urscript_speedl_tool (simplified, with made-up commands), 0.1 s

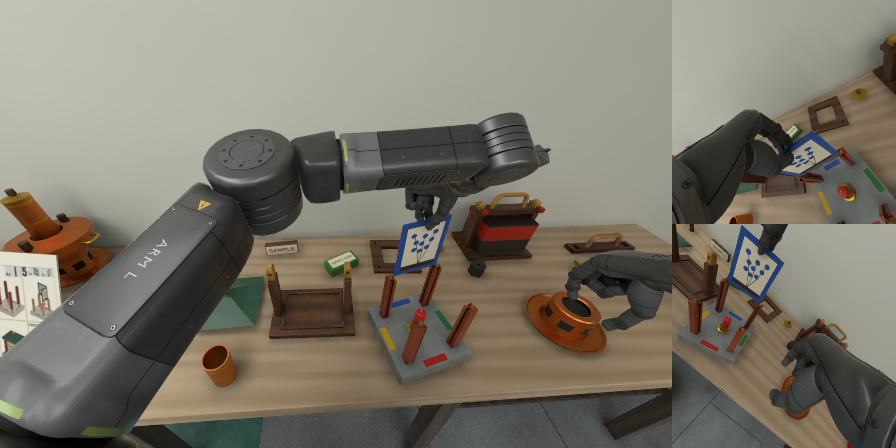R 408 356 244, 1 100 -1, -23 1 97, 25, tips 15 19 124, 15 75 125, 6 43 74, -10 40 66, -21 39 59. L 187 317 422, -2 100 2, 29 2 -96, 0, tips 16 -39 124, 24 -54 125, 7 -53 125, -10 -43 56, -22 -42 51. Base. Camera 659, 0 61 80, 100 0 0

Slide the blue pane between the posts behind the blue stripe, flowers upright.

right: speedl(in_tool([0.000, 0.000, 0.000, 0.00, 0.00, 0.00]), a=5)
right: rq_move(188)
right: set_thumb([0.000, 0.000, 0.000])
right: set_index([0.000, 0.000, 0.000])
right: set_middle([0.000, 0.000, 0.000])
right: set_ring([0.000, 0.000, 0.000])
right: set_little([0.000, 0.000, 0.000])
left: speedl(in_tool([0.006, 0.002, 0.012, 0.00, -0.01, 0.09]), a=5)
left: rq_move(255)
left: set_thumb([0.000, 0.000, 0.000])
left: set_index([0.000, 0.000, 0.000])
left: set_middle([0.000, 0.000, 0.000])
left: set_ring([0.000, 0.000, 0.000])
left: set_little([0.000, 0.000, 0.000])
set_base([0.000, 0.000, 0.00])
